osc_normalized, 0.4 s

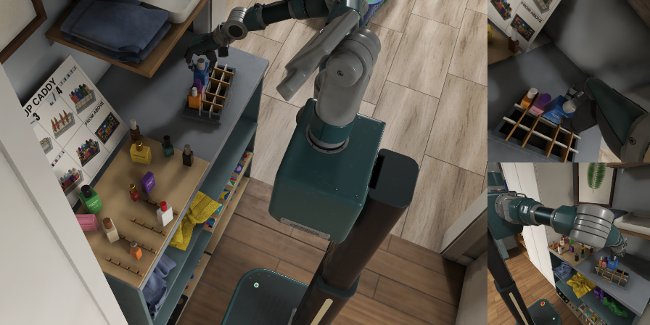R 505 -447 127, 1 3 -100, 99 14 1, 33, tips 15 22 124, 24 70 125, 6 70 125, -10 42 56, -22 42 50. Base. Camera 42 571 1321, 15 -52 -84, -93 -36 6

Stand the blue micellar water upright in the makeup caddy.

[-0.013, 0.002, -0.051, 0.000, 0.000, 0.000, 0.62, 0.000, 0.000, 0.000, 0.000, 0.000, 0.000, 0.000, 0.000, 0.000, 0.000, 0.000, 0.000, 0.000, 0.000, 0.000, 0.000, 0.000, 0.000]
